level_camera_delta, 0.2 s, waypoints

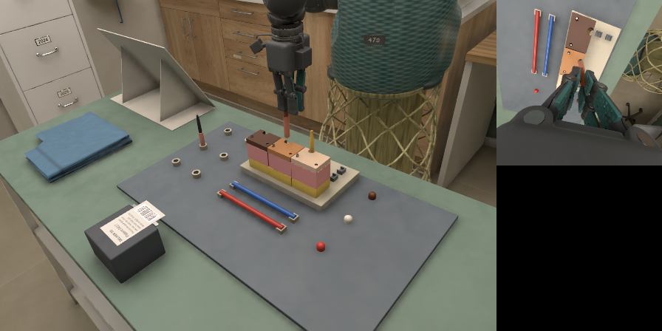R 55 395 775, 1 100 0, 70 -1 72, 9. Base. Camera 618, -6 58 81, 100 10 0

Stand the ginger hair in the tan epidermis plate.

R500503500500500500491
